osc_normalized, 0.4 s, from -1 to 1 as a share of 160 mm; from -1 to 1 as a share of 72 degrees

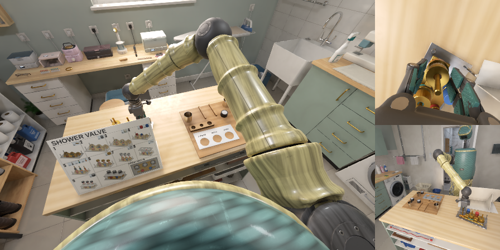R 784 92 928, -1 -1 -100, -100 0 1, 56. Base. Head -16 50. Camera 124 -21 1615, 61 -17 -77, -27 -96 0

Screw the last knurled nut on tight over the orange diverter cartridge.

[-0.001, 0.004, -0.005, 0.000, 0.006, 0.631, -0.01, 0.000, 0.000, 0.000, 0.000, 0.000]
